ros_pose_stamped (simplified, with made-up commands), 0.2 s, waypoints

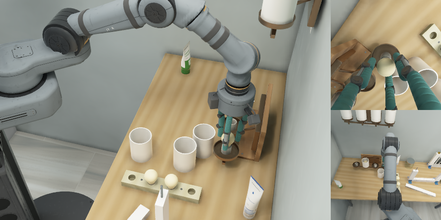R 583 -276 123, -1 0 -100, -68 -74 0, 46. Camera 120 -940 1010, 26 67 -70, 93 -37 0
pose: {position: {x: 0.5829, y: -0.2756, z: 0.1233}, orientation: {x: 0.932, y: -0.363, z: -0.005, w: 0.000}}
gripper: {position: 0.0464}

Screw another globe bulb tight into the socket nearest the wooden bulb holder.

pose: {position: {x: 0.5827, y: -0.2766, z: 0.1237}, orientation: {x: 0.976, y: -0.217, z: -0.005, w: 0.001}}
